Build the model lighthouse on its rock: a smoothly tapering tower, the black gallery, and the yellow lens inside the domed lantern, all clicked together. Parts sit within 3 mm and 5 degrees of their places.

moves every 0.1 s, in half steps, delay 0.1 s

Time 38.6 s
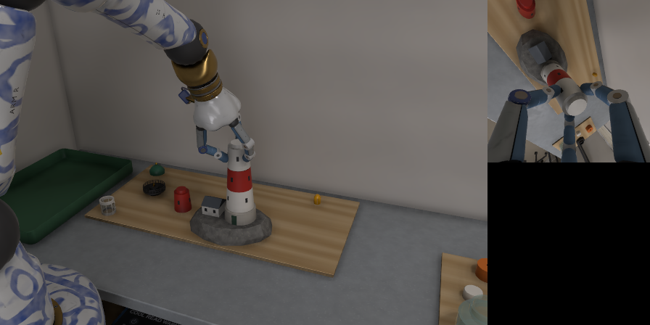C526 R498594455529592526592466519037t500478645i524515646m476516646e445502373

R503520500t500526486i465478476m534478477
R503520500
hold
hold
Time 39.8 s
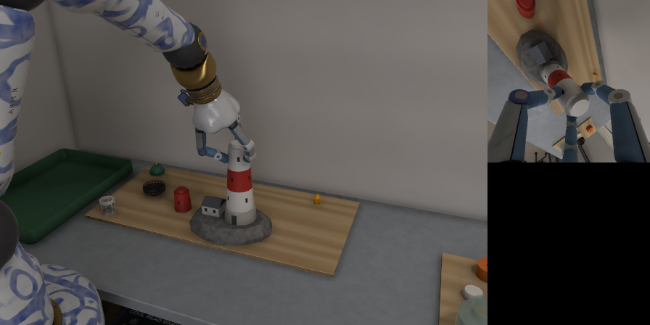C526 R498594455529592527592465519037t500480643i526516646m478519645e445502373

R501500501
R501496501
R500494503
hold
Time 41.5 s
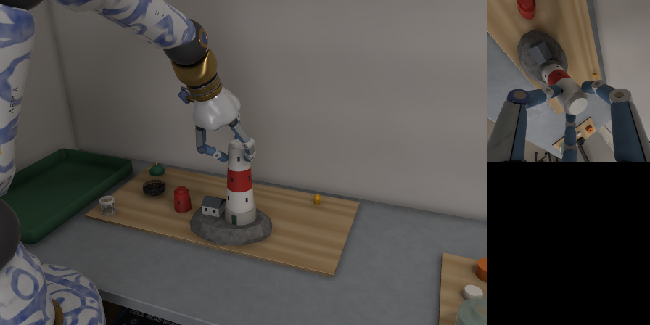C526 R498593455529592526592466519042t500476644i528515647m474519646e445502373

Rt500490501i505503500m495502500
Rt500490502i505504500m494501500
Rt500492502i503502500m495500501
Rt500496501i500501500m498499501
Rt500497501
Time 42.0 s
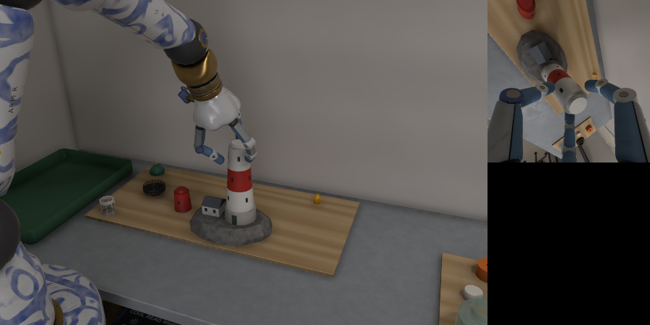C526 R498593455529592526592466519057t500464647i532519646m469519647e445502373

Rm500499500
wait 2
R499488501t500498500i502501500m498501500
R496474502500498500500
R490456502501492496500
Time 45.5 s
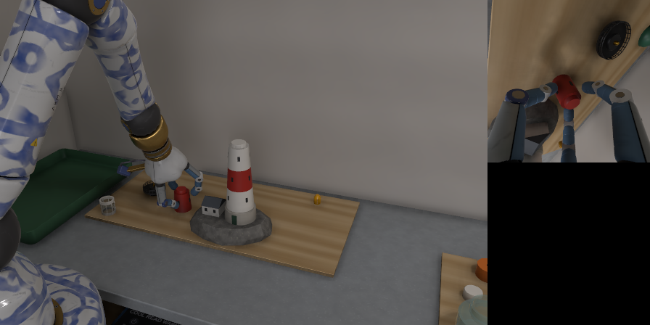C526 R465630476518591539538457582043t500472647i527516646m474515647e451510399

Rt500505500i497498500m504498500e507504501
Rt500505500i497498500m504498500
R500500500t500501500i497498501m500499500
Rt500504498i495497498m506496497
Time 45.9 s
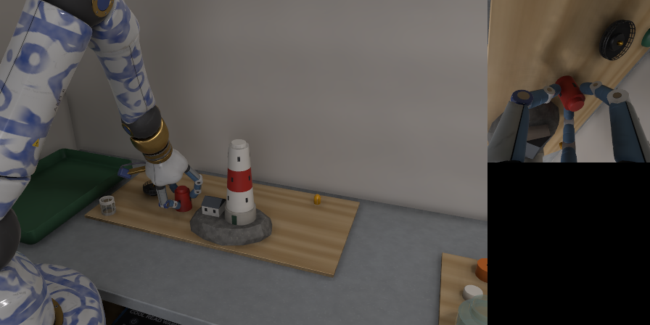C526 R465630476518590539538457582036t500477647i525514647m477513647e451511400

Rt500512494i485491493m516490492
Rt500519490i477487487m525486486
Rt500520490i476487487m525486486
Rt500519491
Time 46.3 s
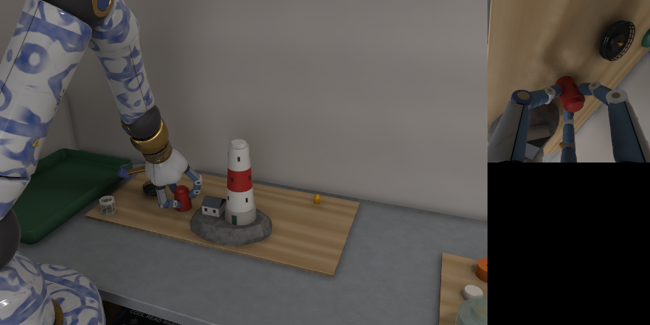C526 R465630476518590539538457582031t500479646i523513645m479512646e451511400

R500496500
R501480499
R506460497501502499500
R511438491506504497500
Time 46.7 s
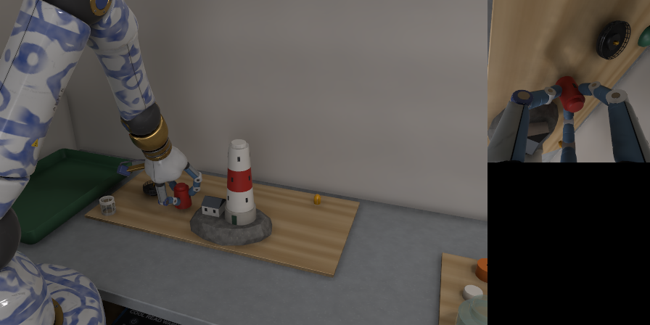C526 R465628476518590539538457582031t500479646i523513645m479512646e451510399

R516422488510508495500
R523410483517510493500
R529406480521514492500
R534406474518516492500
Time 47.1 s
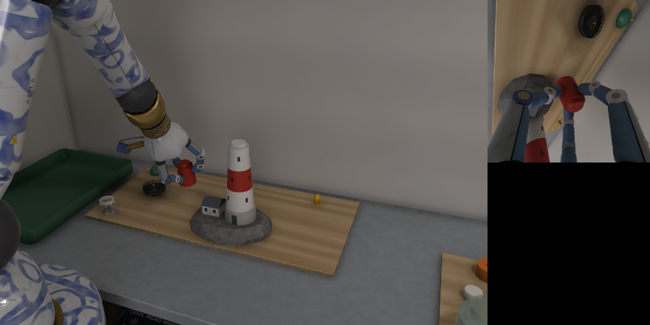C526 R470610473524586546541448575031t500479646i523513645m479512646e443503387

R540408474511516494500
R544416472501516499500
R547424472494516503500e431490489
R551428471488516508500e451496504
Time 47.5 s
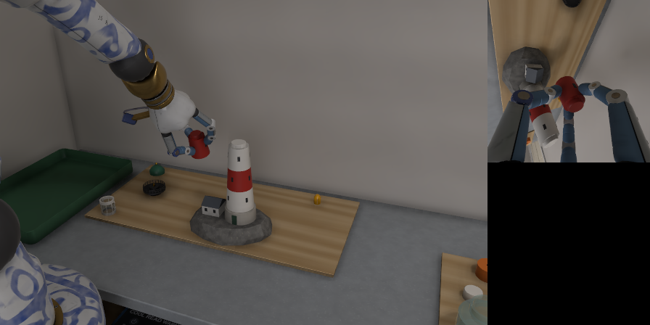C526 R480589467533583546550444566031t500479646i523513645m479512646e424497376

R554428470482514514500
R563436460480512517500
R570450455481512515500
R562474461485510511500
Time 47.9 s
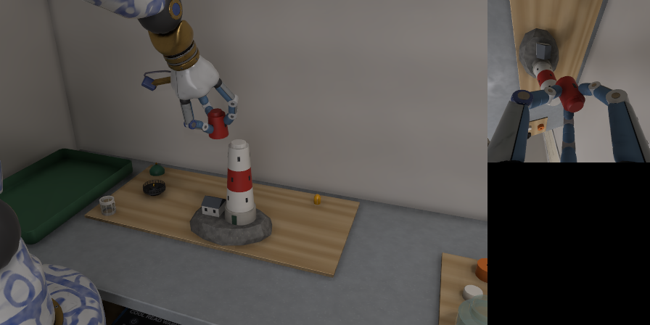C526 R490577460528590533559457568031t500480645i523513645m479512646e427497375

R549498469489506506500
R532510480
R514510491i476488487m525487486
R504508498
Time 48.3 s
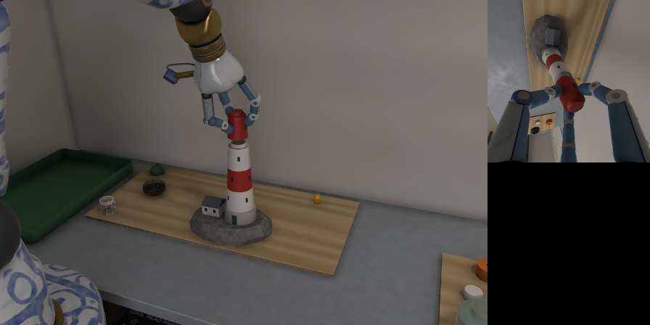C526 R499577454525593527564464568031t500480645i523513645m479512646e438499372

hold
R500502500
hold
hold
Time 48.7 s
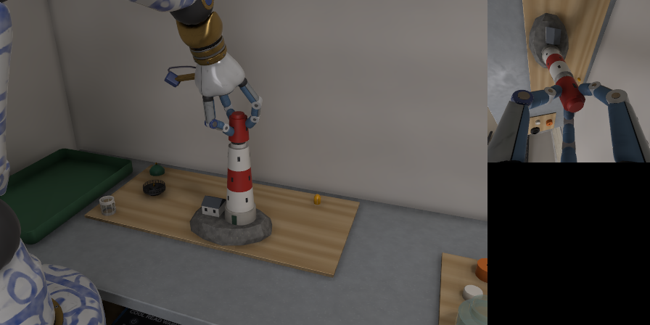C526 R499578454525593527564463568031t500480645i522513645m479512646e438500372

hold
R499506499501500499500
R496510499504500498500
R496510499
R499510501
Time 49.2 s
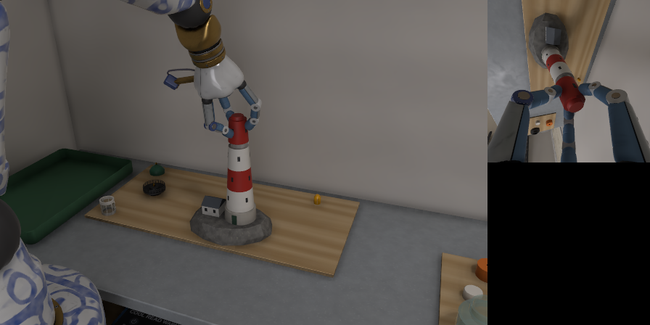C526 R498579454526593528563462568031t500480645i522513645m479512646e437499372

R501510501t500517492i475489487
R500508500
hold
hold
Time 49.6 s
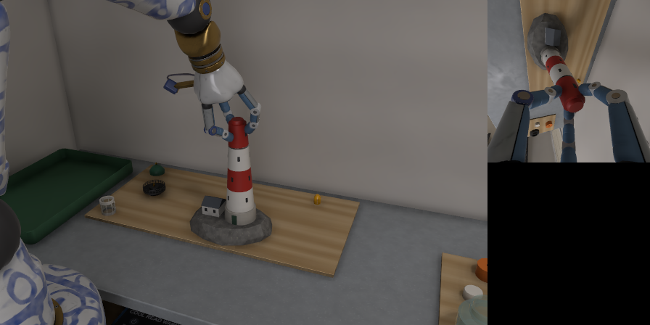C526 R498581454526592528563462567031t500480645i522513645m479512646e438499372

hold
R500500500t500525486i466482477m535482476
R500502500t500528483i462480472m539480471
R500504500t500528483m539479470
R500506500i462480471
R500508500
R500512500
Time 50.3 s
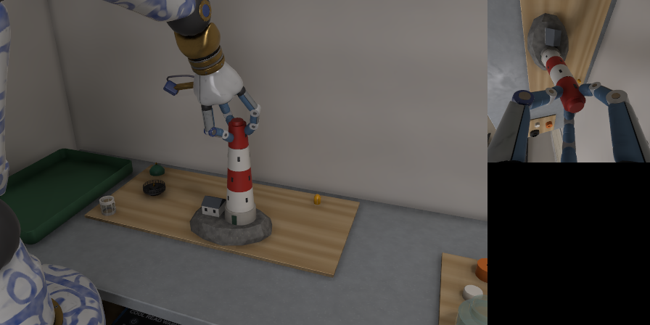C526 R498581454526592528563462567030t500482645i522514645m479513646e438499372

R500516500
R500520500
R503522500t500527483i464477473m538477471
R503524500
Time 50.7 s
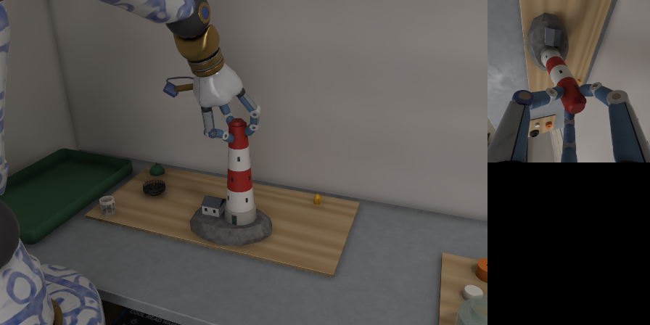C526 R498582454526592529563461567030t500483644i522515645m479514646e438499372

hold
R500522500
hold
hold
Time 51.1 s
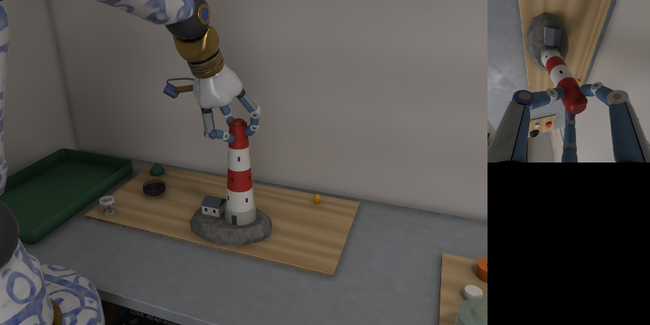C526 R498582454527592529563461567030t500484643i522516645m480515645e438499372

R501510501e514504494
R501500501
R501498501
R500496500
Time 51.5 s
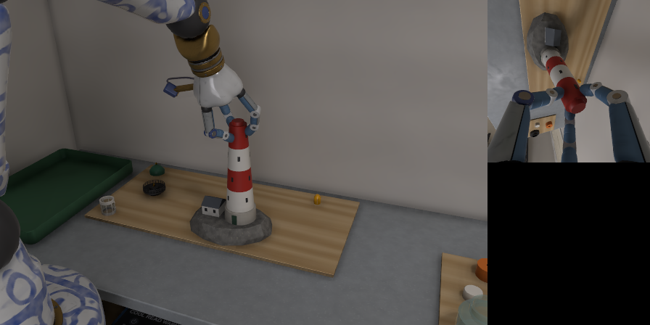C526 R498582454526592528563461567030t500483643i522515645m479514646e439500372

R500496500
hold
hold
R500496500t500515493i479488490m521487489
Rt500501500i499500500m501500500
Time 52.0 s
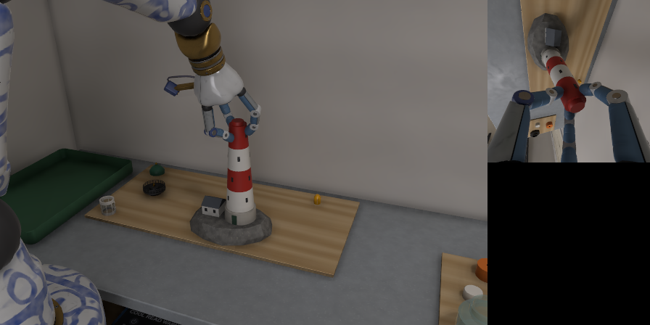C526 R498582454526593528563462567030t500482644i523514645m479513646e439500372

Rt500499500i501500500m499500500
Rt500499499i501501499m499501499
Rt500499499i501500499m499501499
Rt500498500i501501500m499501500
Rt500490501i506503500m495503500
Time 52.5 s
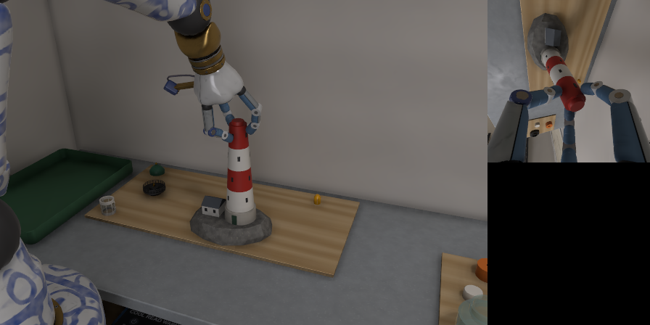C526 R498581454526592528563462567036t500479644i525515646m477515646e439500371

Rt500489502i506503501m495502501
Ri504502501
Rt500496501i500500501
Ri498499500
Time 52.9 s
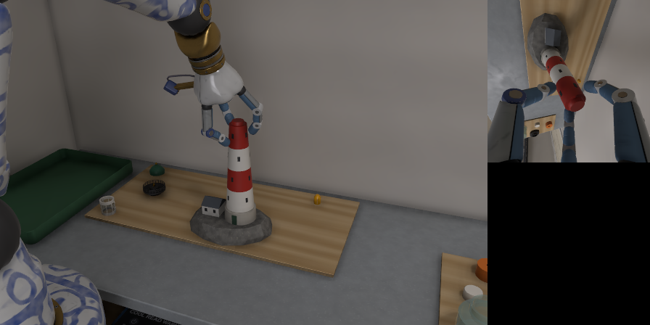C526 R498581454526592528563462567051t500468646i530518647m472517647e439500371

hold
Rt500499500i499499500
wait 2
R500488500t500494500i505502500m495502500
R497476503t500489500i510505500m490505500
R486462509501500499500t500487500i512507500m488507500
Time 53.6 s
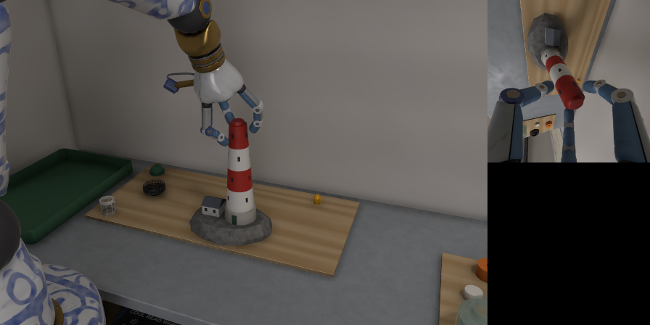C526 R498579454526592528563462567056t500464647i531518647m469518647e438500371

R471458520501498499500t500491500
R448474537505494494500
R430502550510492492500
R422530556517492491500
